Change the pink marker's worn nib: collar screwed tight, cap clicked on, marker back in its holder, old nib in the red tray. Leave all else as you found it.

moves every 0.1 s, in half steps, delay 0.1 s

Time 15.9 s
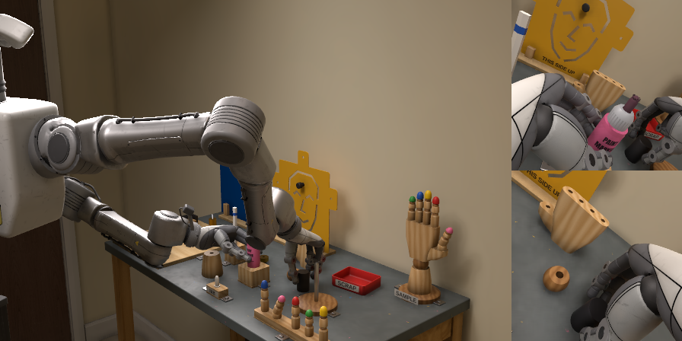C514 R525661622500600500577500564043t514521634i526580636m506580635r489545565e485549543 L494654636575542449443500418024t515470634i524430635m507430635r489453560e367631685

R496406499 Lt504455478
R492396500500498500500r500500503 Lt504455478i498525491
R486394501 Lt504455478
R477398504 Lt504455478
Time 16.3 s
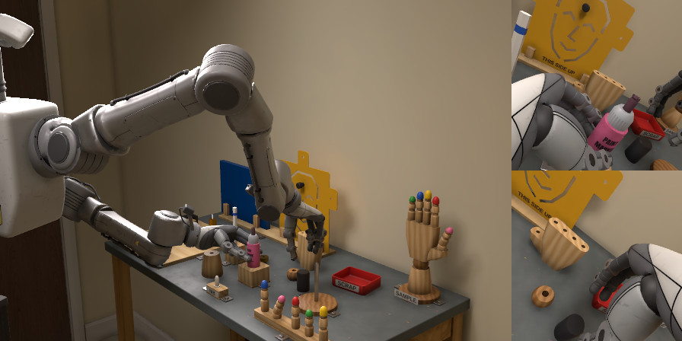C514 R525644622500600500576500564051t513517634i525584636m507584635r489543570e481529551 L494654636575542449443500418024t515470634i524429635m507430635r489453560e367631685

R450418515r500500501 Lt504455478
R425442529e462436531 Lt504455478
R409470538500498500500e475454536 Lt504455478
R405488541e487470536 Lt504456478
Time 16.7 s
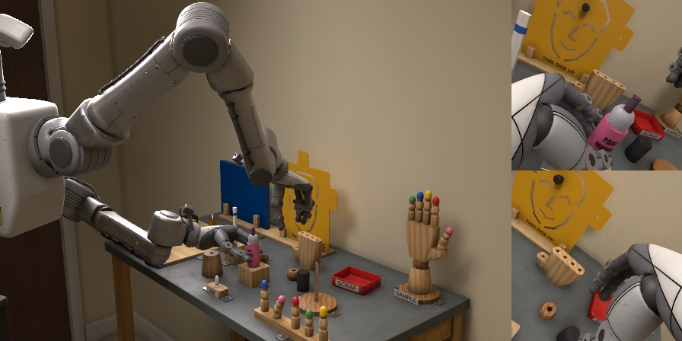C514 R516627625500600500576500564051t513517634i525584636m507584635r489544571e471512556 L494654636575542449443500418024t515470634i525430636m507430635r489453560e367631685

R410498536e498482534 Lt503456478
R421500530e502490531 Lt503455478
R448510519e512506521 Lt503456478
R472518509e521518510 Lt503456478
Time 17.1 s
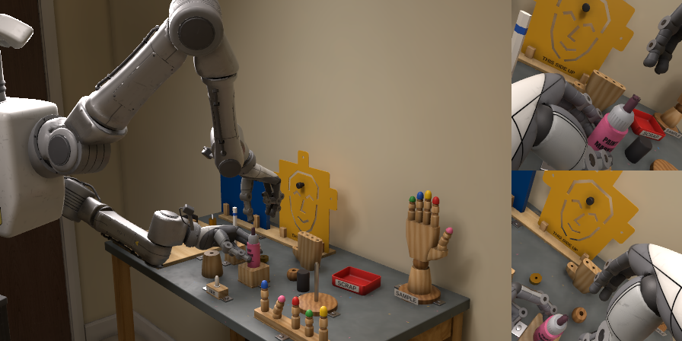C514 R498626633501600500576499565051t513517634i525584636m507584635r489544571e469506563 L494654636575542449443500418024t515470634i525430636m507430635r489453560e367631685

R489514504 Lt503456478
Lt503456478
Lt503456478
Lt503456479
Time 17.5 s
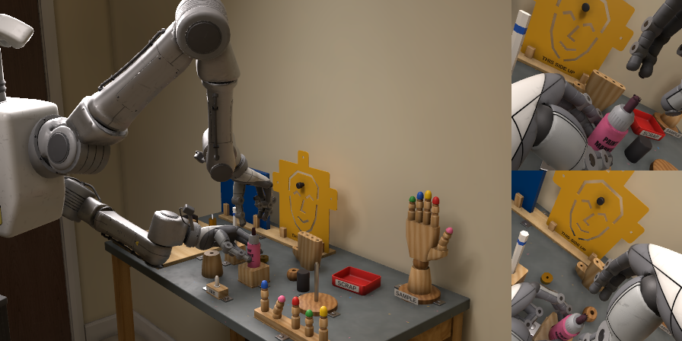C514 R495629635500600500576500565051t513517634i525584636m507584635r489544571e472508565 L494654636575542449443500418024t515470634i525430636m507430635r489453560e367631685

Rt500502500i500498500m500498500 Lt503456479
R498508498t501505500i500495500m500495500 Lt503456479
R500518498t501505500i500495500m500495500 Lt503456478
R500530498t501505500i500495500m500495500 Lt503456478
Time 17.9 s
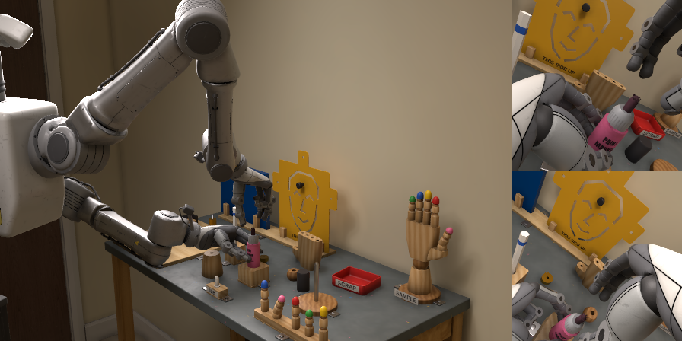C514 R494629635500600500576500565047t513518634i525582636m507582635r489544571e472509565 L494654636575542449443500418024t515470634i525430636m507430635r489453560e367631685

R500536500t501504500i500495500m500495500 Lt503456478
R498538500t501504500i500495500m500495500 Lt503456478
R496532499t501504500i500494500m500495500e527540497 Lt503456479
R496524497t501504500i500494500m500495500e518530499 Lt503456479
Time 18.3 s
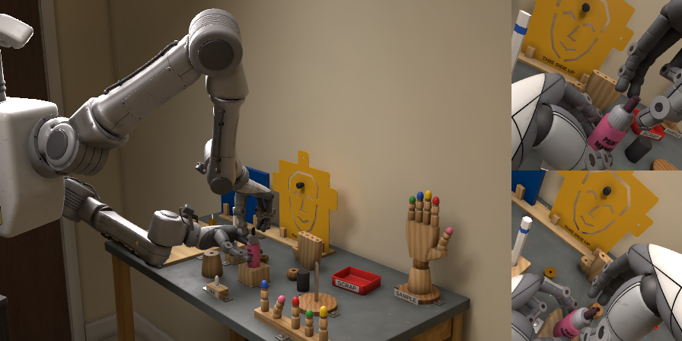C514 R495637635500600500576500565035t514524634i525576636m507575635r489544571e478517564 L494654636575542449443500418024t515470634i525430636m507430635r489453560e367631685

R496514499t501504500i500494500m500495500 Lt503456478
R498506500500498500500t501504500i500494500m500495500 Lt503456478
Rt501504500i500494500m500495500 Lt503456478
R496498499500498500500t501504500i500499500m500495500 Lt502456478
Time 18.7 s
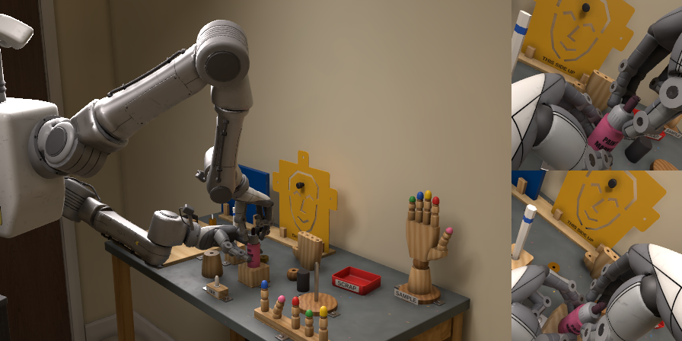C514 R495641635500600500575500566024t515529634i525569636m507569635r489544571e481522564 L494654636575542449443500418024t515470634i525430636m507430635r489453560e367631685

R496496499500498500500t500499500m500495500 Lt502456478
R496496499500496500500t500504499i500495499m500498499 Lt502456478
R496498499500492500500t501513497i499490498m500494497r500500497 Lt502456478
R496498499502474500500t501515496 Lt502456478
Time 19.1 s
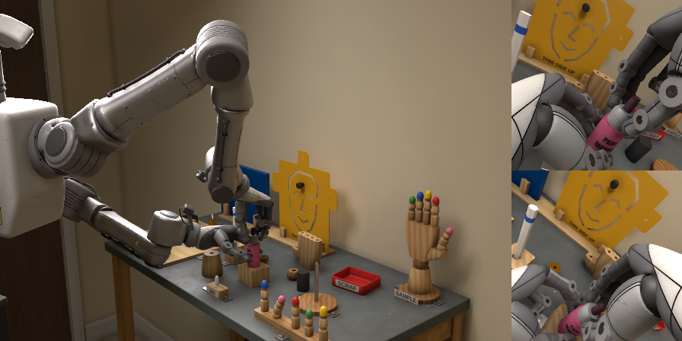C514 R495641635500600500574500567021t515529634i526567636m507566636r489544571e481522564 L494654636575542449443500418024t515470634i525430636m507430635r489453560e367631685

R498496500502452500500t501516496i498492497m499493497r500500497 Lt502456478i498524490
R498496498500446500500t501518494i498490496m499492496r500500497 Lt502456478
R496496497500448500500t502520494i498489496m499491496r500500497 Lt502456478
R496496499500450500500t502523493i498489496m500491496r500500497 Lt502456479i495522491
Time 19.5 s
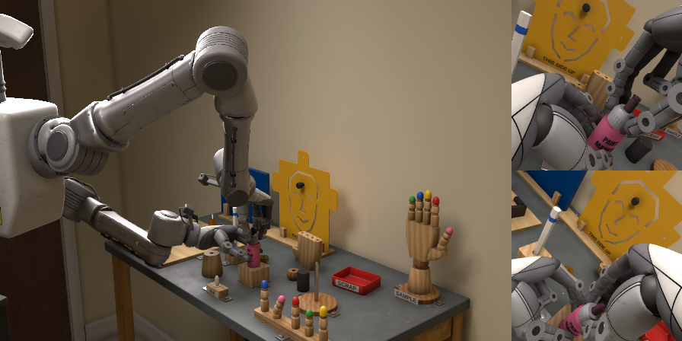C514 R495641635500600500553500585018t515531634i526565636m506565635r489544568e481525556 L494654636575542449443500418024t515470633i528430635m507430635r489453560e367631685

R498496500500450500500t502523492i498488496m500491496r500501497 Lt502455478
R498496498500452500500t502523492r500501497 Lt502455478
R498498498500454500500t502523492r500501497 Lt502456479i496523491
R496496499500458500500t502522492r500501497 Lt502456479
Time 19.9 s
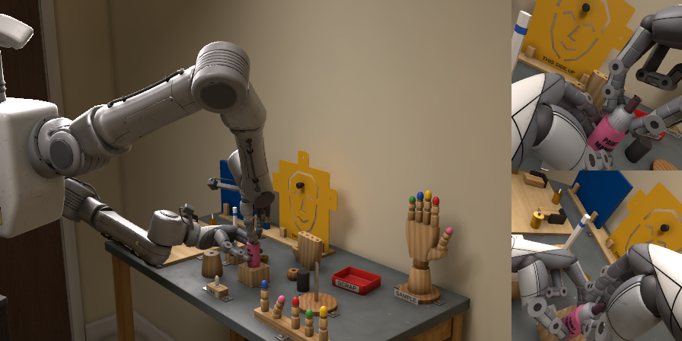C514 R495641635500600500519500598017t516532634i526566636m507565635r489544564e481532547 L494654636575542449443500418024t515470633i526430635m507430635r489453560e367631685

R496496501500458500500t502522492 Lt502455479
R496496501500458500500t502522492r500501498 Lt503455479
R498496500500452500500t502522493r500501499 Lt503455479
R498496500498428500500t502522493 Lt503455479
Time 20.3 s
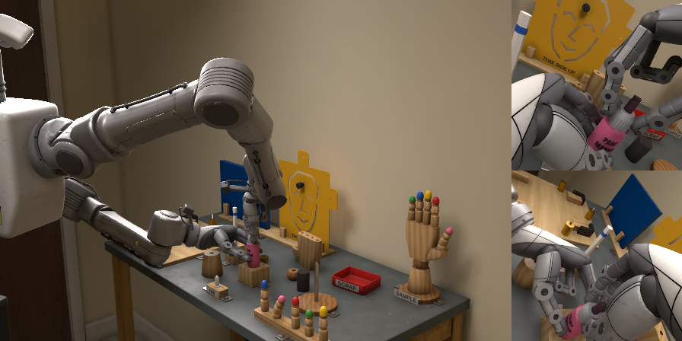C514 R495641635500600501488500599017t516532634i526566636m507565635r489546561e483539544 L494654636575542449443500418024t515470634i527430635m507430635r489453560e367631685

R496496499498402500500t502522493 Lt503455479
R498496498498390500500t502522492 Lt503455479
R498496500500386500500t502522492 Lt503455478
R498496500498386500500t502522492 Lt503455478
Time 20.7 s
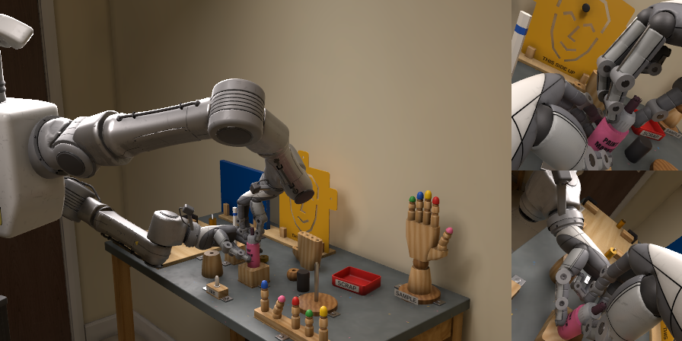C514 R495641635501600501424500564017t516532634i526565636m507565635r489546560e491554551 L494654636575542449443500418024t515471634i527430635m507430635r489453560e367631685

R496496499498386500500t501522493 Lt503455479
R496496499496388499500t501522493 Lt503455479
R498496500496388497500t501522493 Lt503455479
R498496500496388497500t501522493e522532579 Lt503455479
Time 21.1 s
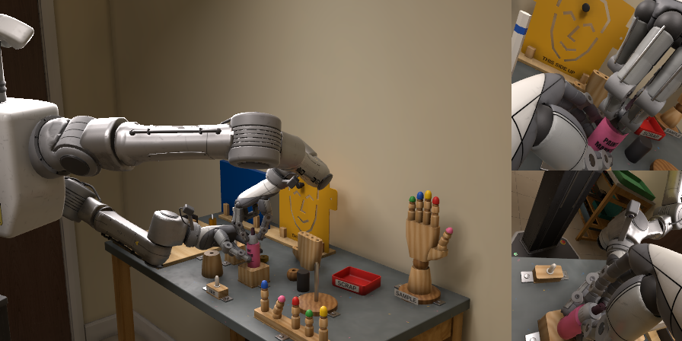C514 R494641635500600502400500497017t516532634i526565636m507565635r489546560e496565562 L494654636575542449443500418024t515471634i527430635m507430635r489453560e367631685

R498496500498388498500t501522493 Lt503455479
R496496499498386498500t501522492 Lt503455479
R498496500498386498500t501522492e508492556 Lt503455479e503500496
R498496500498386498500t501522492e505466552 Lt503455479
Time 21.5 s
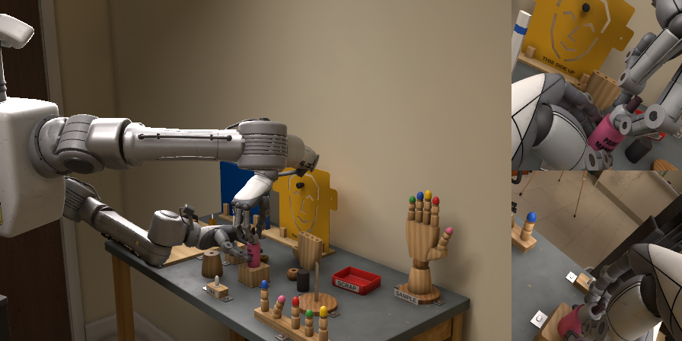C514 R495641635499600501434501425017t516532634i526565636m507565635r489546560e500570576 L494654636575542449443500418024t515471634i527430635m507430635r489453560e367631685

R498496500499388496500t501522493e502454533 Lt503455479
R498494500499388496500t501522493 Lt503455479m498522491
R498494500500386498500t501522493 Lt503455479
R498496500500388500500t501522493 Lt503455479
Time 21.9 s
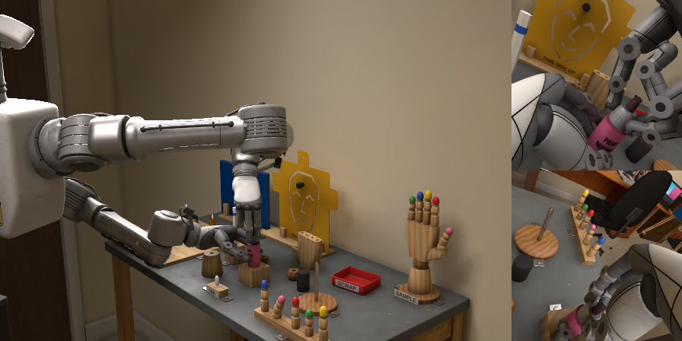C514 R495641635500600500510500401017t516532634i526565636m507565635r489546560e500562583 L494654636575542449443500418024t515470634i527430635m507430635r489453560e367631685

R498496500500388498500t501522493 Lt503455478
R498496500500388498500t501522492i497487495 Lt503455478i496524490
R498496500500388500500t501523492 Lt503455478
R498496500500386500500t501523493 Lt503455478
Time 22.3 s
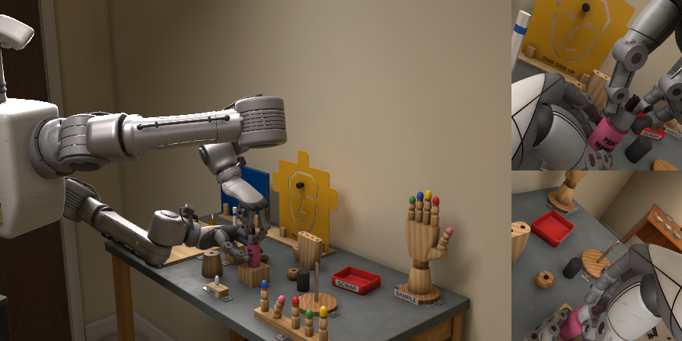C514 R495641635500600500580500440017t516532634i526565636m507565635r489546560e499557576 L494654636575542449443500418024t515470634i526430635m505430635r489453560e367631685

R496494499500392498500t501523493 Lt503455478m501521490
R496494499502410498500t501523493 Lt503455478
R496496499502432500500t501523492 Lt503455478
R498496500502464500500t501523492 Lt503455478
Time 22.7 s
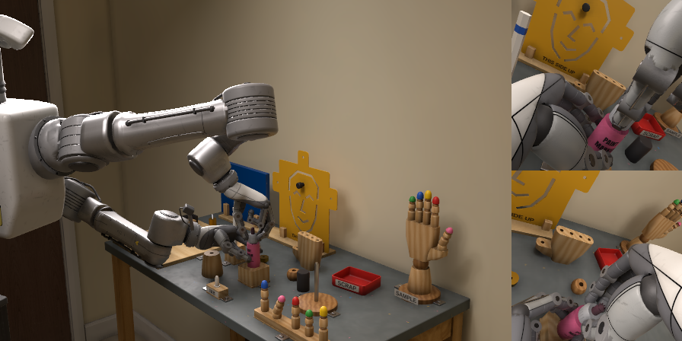C514 R495640635501600499599499512017t515532634i525565635m507565635r489546560e493549559 L494654636575542449443500418024t515470634i527430635m506430635r489453560e367631686

Rt501523492 Lt503455478
Rt501523492 L498498500t503455478
Rt501523492 Lt503455478
Rt500516495i499491497m500494497 Lt503455478
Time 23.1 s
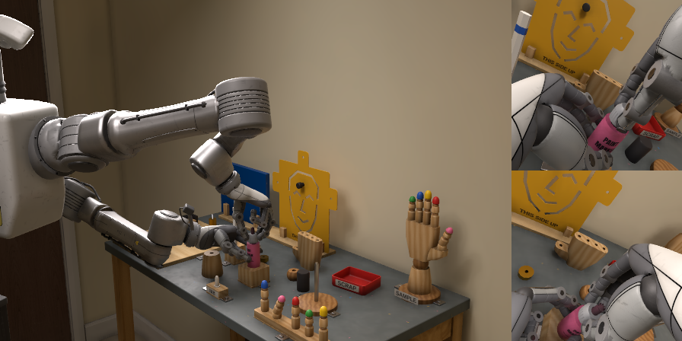C514 R495640635501600500596499528017t515532634i525565635m507565635r489546560e490546555 L494654636575542449443500418024t515471634i527430635m507430635r489453560e367631686

R498496500500500500500t500505499i500497499m500498499 Lt503455478
R498496500500498500500t500499500i500501500m500501500 Lt503455478
Lt503455478
R496498499500498500500i499501500m500501500 Lt503455478
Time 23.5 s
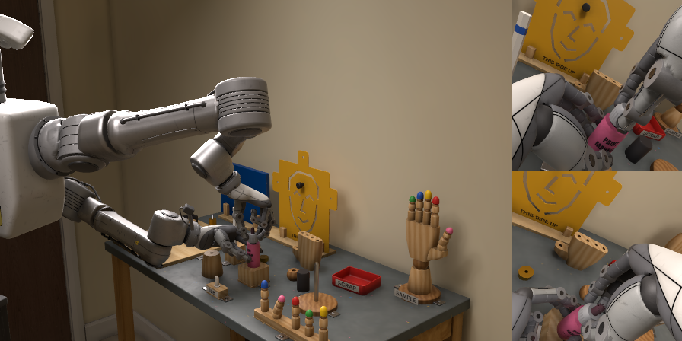C514 R495640635500600500596500528019t515530634i526566636m507566635r489546560e490546555 L494654636575542449443500418024t515471634i527430635m507430635r489453560e367631686

Rt500500499i500501500m500501500 Lt503455478
R498498500500504500500t500498500i500504500m500504500 Lt503455478
R498498500500524500500t499494500i500509500m500510500r500499504 Lt503455478
R498498500500550500500t499494500m500508500r500499506 Lt503455478
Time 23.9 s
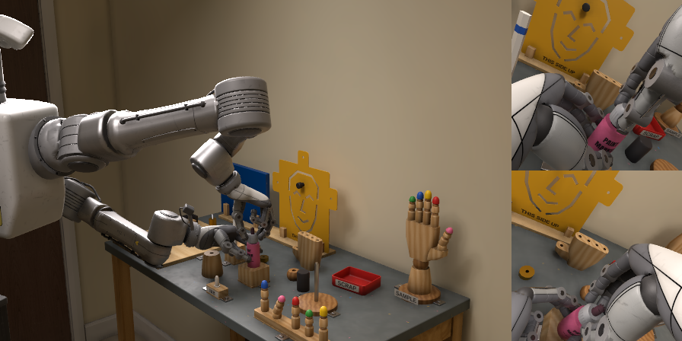C514 R495640635500600500596500528023t515528634i526568636m507568635r489546560e490546555 L494654636575543449443500418024t515471634i527430635m507430635r489453560e367631686

R496498499500578500500t499496500i500505500r500499507 Lt503455478
R496498499500598500500t500501500r500499506e534542588 Lt503455478
R496500499498606500500r500499505 Lt503455478
R496500499498608500500r500499503 Lt503455478
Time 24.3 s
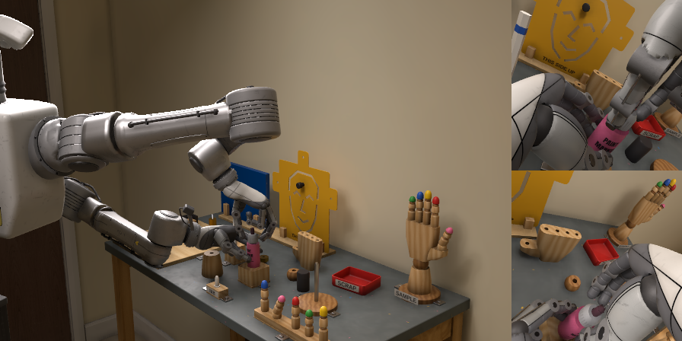C514 R495640635500600501597501477036t514523634i526576636m507576635r489545568e496553567 L494654636575543449443500418024t515471634i527430635m507430635r489453560e367631685

R496500499498608500500r500499502 Lt503455478
R496498497498608500500 Lt504455478
R496498497500608502500e505518538 Lt504455478
R496498499500606502500 Lt504455478
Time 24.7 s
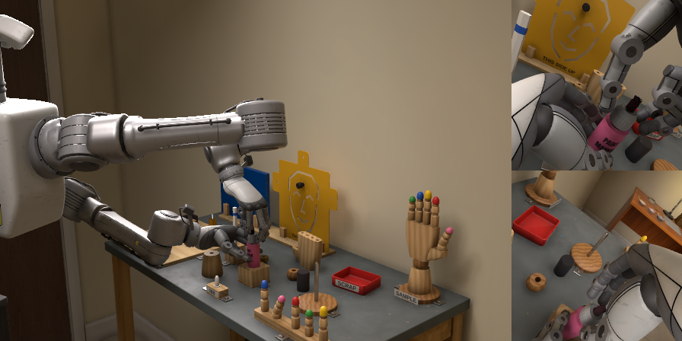C514 R495640635500600501545500411034t514525634i526576636m507576635r489543571e500561582 L494654636575543449443500418024t515471634i527430635m507430635r489453560e367631686

R496496499500606500500e502508511 Lt504455478
R496498499500608500500 Lt504455478i495524490
R496498499500608500500 Lt504455478
R496500497500606502500 Lt504455478
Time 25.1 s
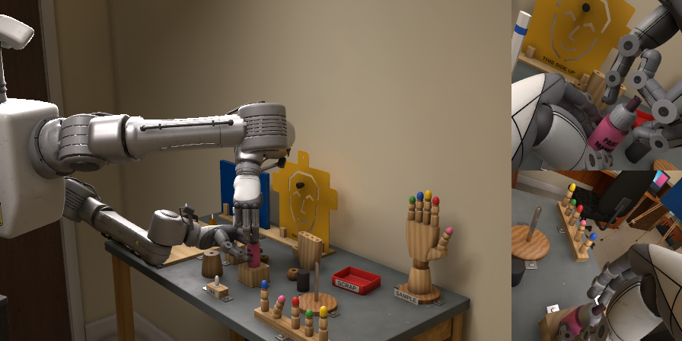C514 R495640635501600500479501402034t514525634i526576636m507576635r489543571e500562582 L494654636575542449443500418024t515471634i527430635m507430635r489453560e367631685

R498498498502606502500 Lt504455479
R498498500502608500500 Lt504455479
R498498500502608500500 Lt504455479i496525490
R498498500502608500500 Lt504455479
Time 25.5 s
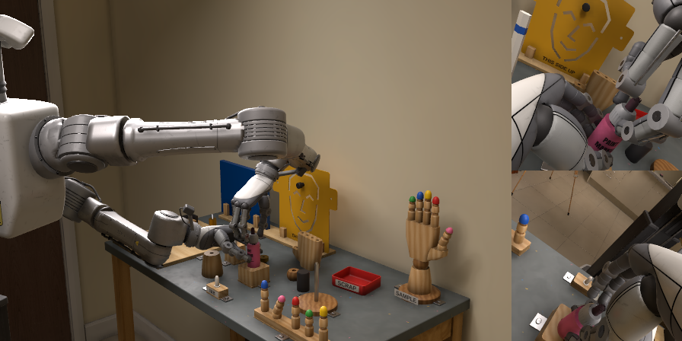C514 R494640635500600500416500445034t514525634i526576636m507576635r489543571e499563575 L494654636575543449443500418024t515471634i526430635m506430635r489453560e367631685

R498498500502606500500 Lt504455479
R498498500502606500500 Lt504455479
R498496500502606498500 Lt504455479
R498496498502608498500 Lt503455479
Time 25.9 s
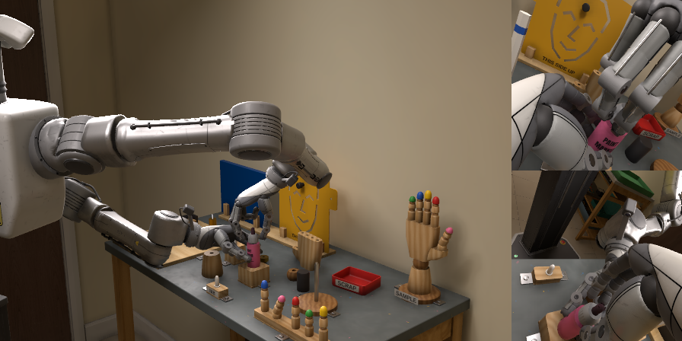C514 R495641635500600499404500529034t514525634i526576636m507576635r489543571e493556557 L494654636575543449443500418024t515471634i525430635m506430635r489453560e367631686

R498498498504608499500 Lt503455479
R498498498504608499500 Lt503455479
R498498498502606498500 Lt503455479
R498496498502600498500 Lt503455479
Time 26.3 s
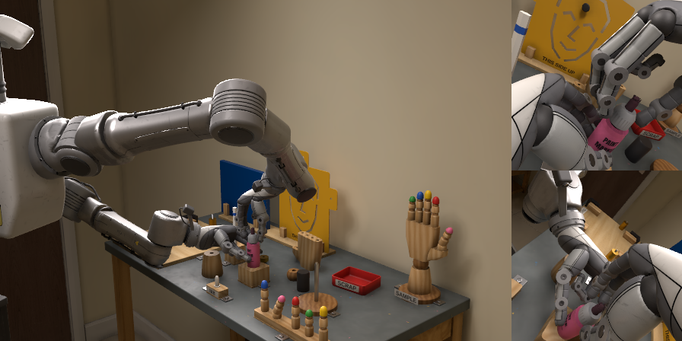C514 R495641635500600499444500583034t514525634i526576636m507576635r489543571e487546547 L494654636575542449443500418024t515471634i525430635m506430635r489453560e367631686

R498496500502574498500 Lt503455479
R496496499502548498500 Lt503455479
R496498499502536498500 Lt503455479
R498498500500534498500 Lt503455479
